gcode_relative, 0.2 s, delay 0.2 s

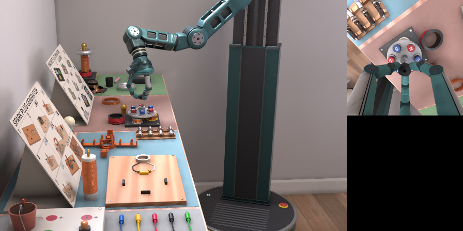R 410 -381 910, 0 0 -100, -65 -76 0, 24, tips 0 -21 151, 17 10 150, -17 10 151. Base. Camera 2236 277 1470, -91 -26 -31, -28 96 1

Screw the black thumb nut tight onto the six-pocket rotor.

G91 G1 X0.5 Y0.8 Z-8.5 A0.0 B0.0 C0.2 S8.7
